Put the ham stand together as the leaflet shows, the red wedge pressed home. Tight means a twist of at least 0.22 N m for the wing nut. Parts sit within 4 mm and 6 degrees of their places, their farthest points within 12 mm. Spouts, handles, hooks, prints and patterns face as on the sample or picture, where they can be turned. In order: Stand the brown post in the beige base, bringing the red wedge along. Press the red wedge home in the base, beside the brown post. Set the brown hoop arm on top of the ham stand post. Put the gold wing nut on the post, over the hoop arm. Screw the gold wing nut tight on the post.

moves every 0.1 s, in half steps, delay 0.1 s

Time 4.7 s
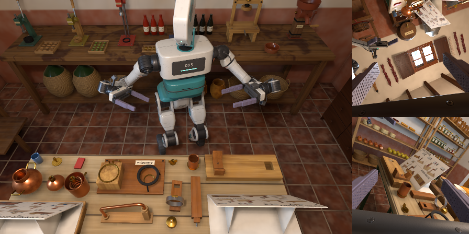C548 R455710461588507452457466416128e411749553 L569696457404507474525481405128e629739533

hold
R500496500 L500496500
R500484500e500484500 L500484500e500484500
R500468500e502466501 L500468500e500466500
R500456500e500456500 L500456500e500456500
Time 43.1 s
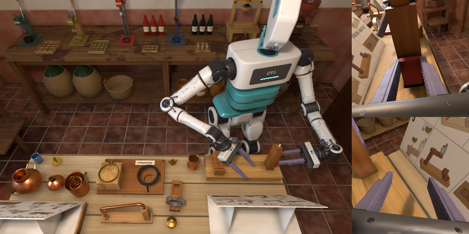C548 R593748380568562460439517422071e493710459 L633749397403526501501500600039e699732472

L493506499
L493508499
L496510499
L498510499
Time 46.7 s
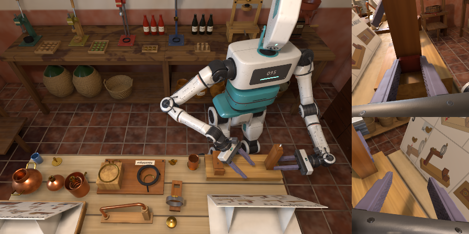C548 R593748380568562460439517422071e493710459 L631763397402519503503500600039e694732468

hold
R500502500
L501498496
hold
hold
hold
L500500500500500500500
hold
hold
hold
L500500500500500500513
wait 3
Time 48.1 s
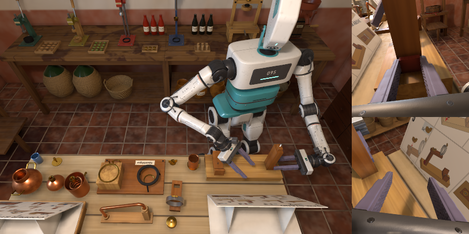C548 R593748380568562460439517422071e493710459 L631763397402519503503500600039e694731468

hold
hold
R493500496502502501500 L506498500
R475496492503506503500 L521490497
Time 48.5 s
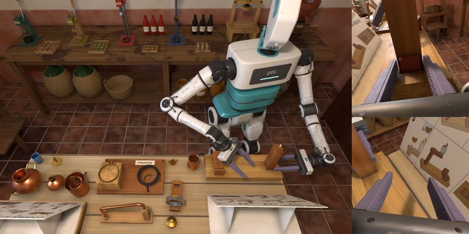C548 R593748380568562460439517422071e493710459 L631763397402519503503500600052e694731468

R455492485506512505500 L538480495
R436488480509520508500 L552474497500500497500
R421488475511524512500 L560470501500498497500
R413488473511524518500 L560470501498494496500
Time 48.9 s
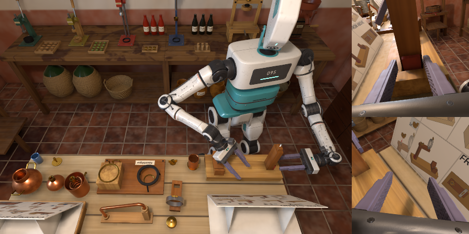C548 R583747377562566457432518429071e489705459 L639759397402520502503500600052e699730468

R405486472512524520500 L553476506496494492500
R399488474510526522500 L542482507498492490500
R396490477510526522500 L529488506498492493500
R396494480512526520500
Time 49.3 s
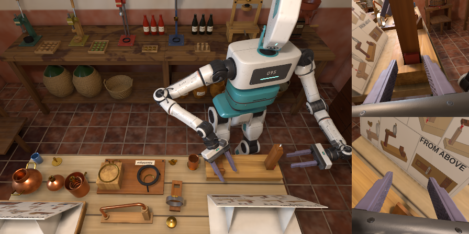C548 R562744371543577453417512445071e484694459 L651753397404526497497502600052e707729474

R395498482511526518500
R392502485513528516500
R394506489513528516500 L500500500
R396510490511530515500
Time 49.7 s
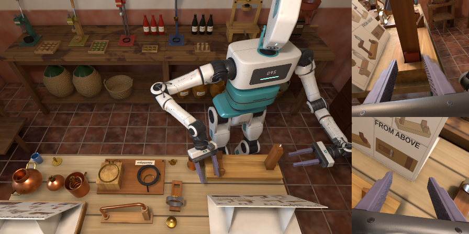C548 R538743367522586454407505464071e481686460 L652753398404527495496503600052e708729475

R396518490511530512500
R400528491512532508500
R408542490510532503500
R420556490510530501500
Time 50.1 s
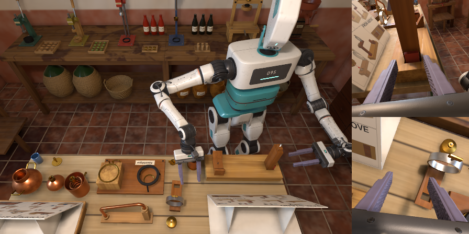C548 R515747365505591459401500487071e481685460 L652753398404527495496503600052e708729475

R437564488508528499500
R459566486506520500500
R480562486503512500500
R495552488
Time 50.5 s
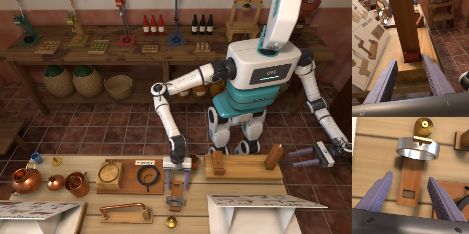C548 R501761362498594466400500507071e482687457 L652753398404527495496503600052e708729475

R501536493
R500516497
hold
R500500500
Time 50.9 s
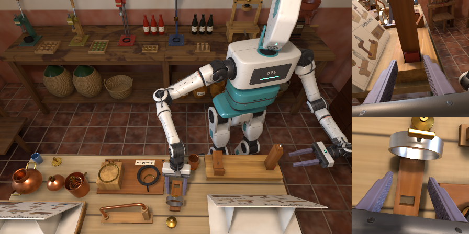C548 R501769360497594466400500509071e484693455 L652753398404527495496503600052e708729475

hold
R501506498
R501522496
R499536492
R499534492
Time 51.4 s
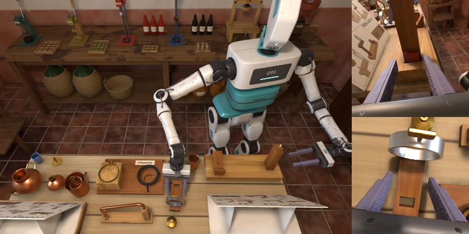C548 R501771360497594466400500509071e485695455 L652753398404527495496503600052e708729475

R500526494
hold
hold
hold
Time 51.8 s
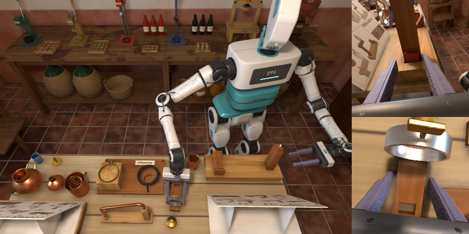C548 R501777359497594466400500509071e487699454 L652753398404527495496503600052e708729475

R500500500502500501460
R500500500502500501460
R500500500500500500460
hold
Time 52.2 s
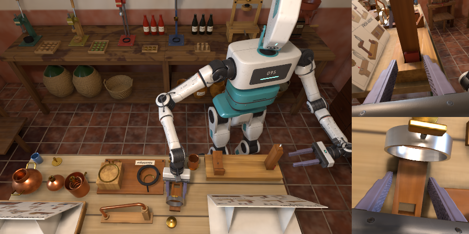C548 R501777359497594466400500509071e488699454 L652753398404527495496503600052e708729475

R500500500500500500460
R500500500500500500490
R500494500500500500490
R500476500500502500490
R503454497497504500500
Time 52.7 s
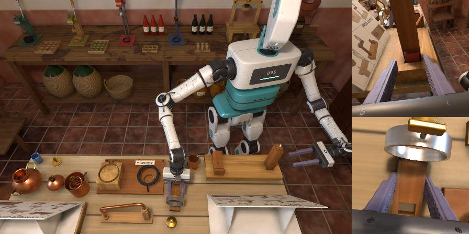C548 R500777359497594467400500509054e487699454 L652753398404527495496503600052e708729475

R508434496495508503500
R518422494493514505500
R532418490493518505500
R546420486492520504500
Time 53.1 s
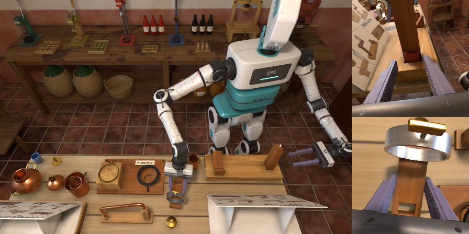C548 R502763358492593464401498516054e485693454 L652753398404527495496503600052e708729475

R556426487490518502500
R560434488489514501500
R554444488489512501500
R546454489489512501500
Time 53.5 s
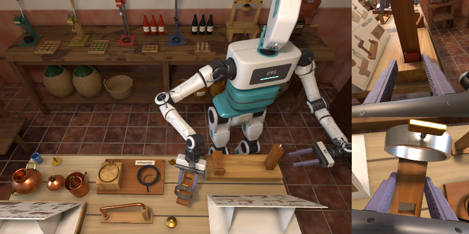C548 R514747355485590459404497529054e488695448 L652753398404527495496503600052e708729475

R536464491492510501500
R525474495494508500500
hold
R503496500
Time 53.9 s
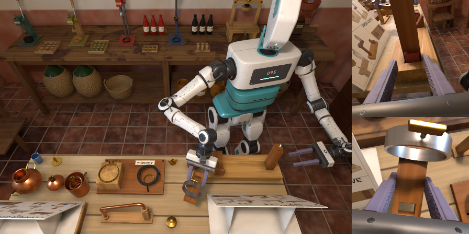C548 R522739353480587455407499537054e492698443 L652753398404527495496503600052e708729475

R500500500499500502500
R500498500
hold
B497500500
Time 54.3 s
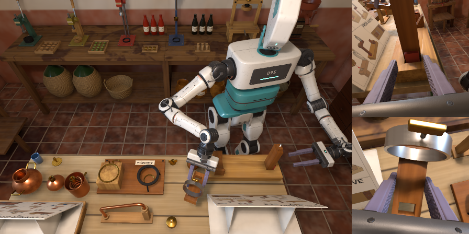C548 R522739353480586454407498538054e492699443 L652753398404527495496503600052e708729475

B487500501
B472500502
B458500503
B450500504
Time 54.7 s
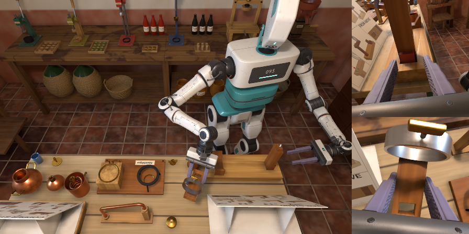C548 R521739358480587455407498538054e491699448 L651753403404527495496502600052e707729481

B449500504
B455500503
B466500502
B482500501
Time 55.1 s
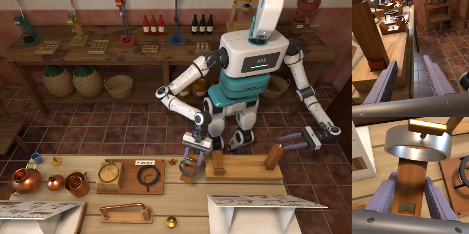C548 R518738379481586454407499536054e486699468 L647752425404527494494503600052e702729504

hold
hold
hold
hold
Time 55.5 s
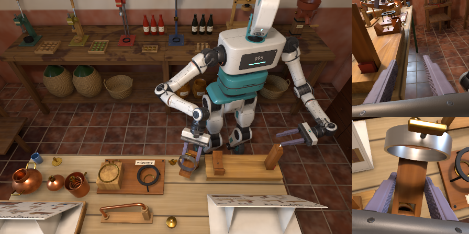C548 R517739383481587454407498536054e485699472 L646753430404527493494503600052e701729508

hold
hold
R520488501500504500500
R541478504500508497500
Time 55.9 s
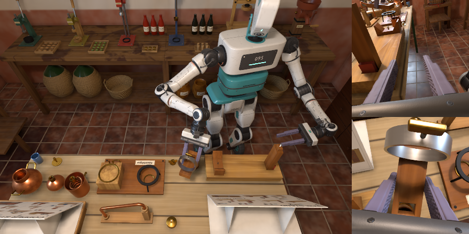C548 R517739383481587454407498536054e485699472 L646753429404527494494503600052e701729508

R563468506502512491500e536510454
R579462506503516487500e537492444
R590454508504520483500e540478437
R596450508504524480500e546470434
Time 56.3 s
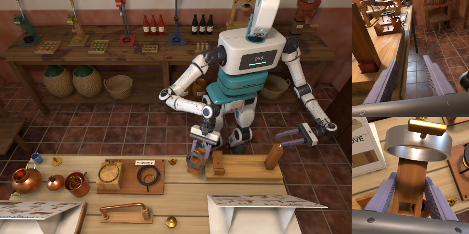C548 R530732384481588457411503545054e493700462 L646753430404527494494503600052e701729508

R597450509504526483500e548466434
R597450509504526483500e556460434
R597450509504526485500e560456438
R596452508506528487500e565448442
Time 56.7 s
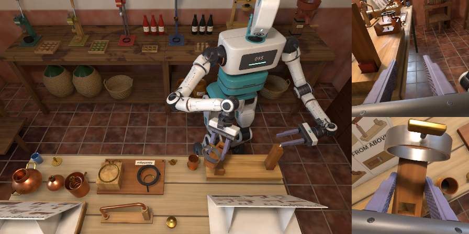C548 R551722386486592463422513562054e504693448 L646753430404527494494503600052e701729508

R596452511505530488500e567434446
R597454512505530491500e566426453
R597456512505530494500e573422460
R598460515507532495500e582422468
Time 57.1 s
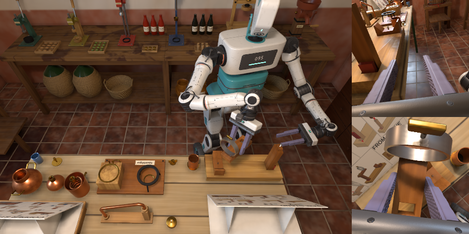C548 R573712389486595471440515578054e520679435 L646753430404527494494503600052e701729508

R598466517507534501500e596426477 Le502498501
R595472518506534505500e609430485
R589478518506532508500e613436496
R580486520508532509500e609444508
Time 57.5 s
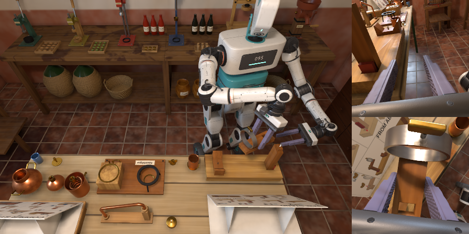C548 R594705392478596481462509592054e542662430 L646753430404527494494503600052e701729508

R565496519507534511500e601458517
R552504516505532510500e590472521
R538510511503530505500e568484519
R522518508502526504500e542494515
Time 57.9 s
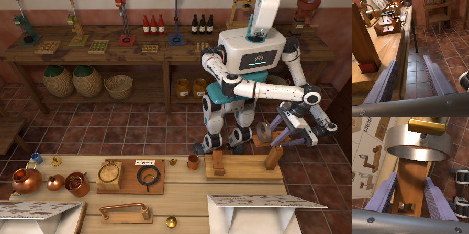C548 R610704396467594494486501599054e565652433 L646753430404527494494503600052e701729508

R509528505502518501500e520500507
R504530501500510500500e506502502
R502518501
hold
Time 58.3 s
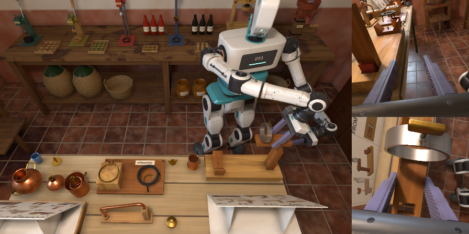C548 R613709397465594500501500600054e571652435 L646753430404527494494503600052e701729508

hold
R498498499
hold
R500504500
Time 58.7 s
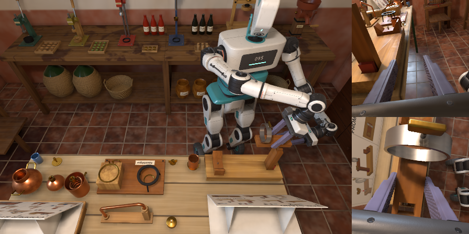C548 R613710398465594500501500600054e571652435 L646753430404527494494503600052e701729508

R500508497503500500500e503498503
R500510497e503498503
R501508498e500496503
R500508500e499498502
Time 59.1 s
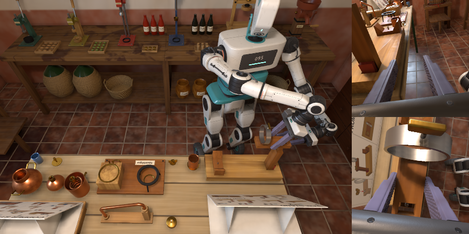C548 R613712397466594501501499600054e571652435 L646753430404527494494503600052e701728508

R502508501e499500502
R500510500e499498502
R500510500e499498502
R499508502e497498500
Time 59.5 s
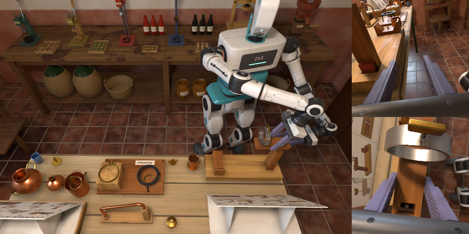C548 R613715397466594501501499600054e571652435 L646753430404527494494503600052e701729508

R499508502
R500508500
R502510501
R500510500
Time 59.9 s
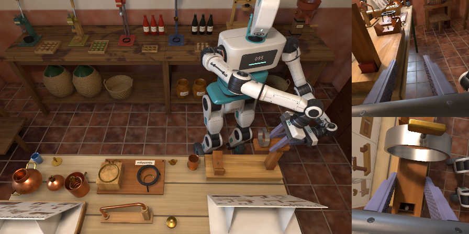C548 R613717397466594501501499600054e571652434 L646753430404527494494503600052e701728508

R500510500
R500510500
R500508500
R500508500
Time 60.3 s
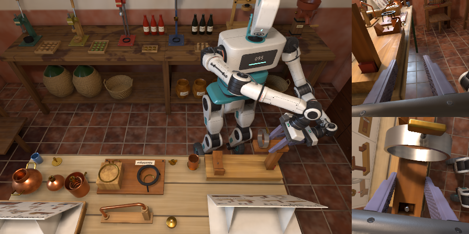C548 R613719397466594501501499600054e571654434 L646753430404527494494503600052e701728508

R500510500
R500510500
R500508500
R500508500
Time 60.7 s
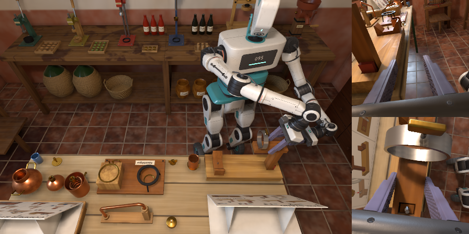C548 R613722397466594501501499600054e571655434 L646753430404527494494503600052e701728508

R502506501
R500504503
R500502500
R500502500
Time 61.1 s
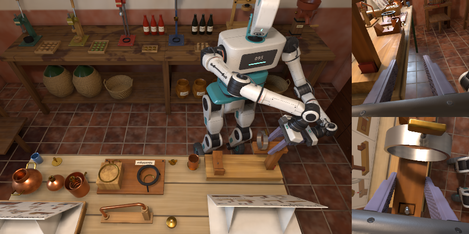C548 R613723397466594501501500600054e571655434 L646753430404527494494503600052e701728508

hold
hold
hold
R500498500500500500500
hold
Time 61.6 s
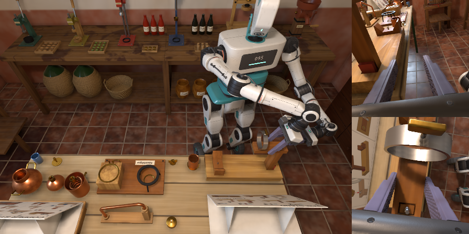C548 R613723397466594501501499600054e571655434 L646753430404527494494503600052e701728508

hold
hold
R500500500500500500513
hold
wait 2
